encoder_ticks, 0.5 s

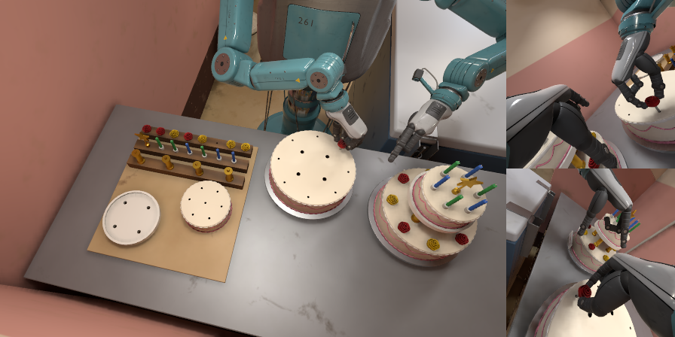R joints 60 0 -59 96 41 -83 16, 438 120 143, 0 0 -100, 53 85 0, 12, tips 15 27 124, 16 64 125, 6 45 62. L joints 12 72 -14 134 44 -36 36, 462 241 193, 39 -28 -88, -81 35 -47, 71, tips 15 12 123, 15 -104 124, 6 -44 75. Torso joints 329. Base. Camera 914 -22 842, -44 -10 -89, -22 98 0
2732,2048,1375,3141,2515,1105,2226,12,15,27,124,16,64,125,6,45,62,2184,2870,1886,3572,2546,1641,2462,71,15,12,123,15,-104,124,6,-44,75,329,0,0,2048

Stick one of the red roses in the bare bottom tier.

2707,2056,1359,3130,2497,1137,2218,0,18,40,121,18,50,121,6,45,62,2184,2870,1885,3572,2546,1641,2462,71,15,12,123,15,-106,124,7,-44,75,329,0,0,2048
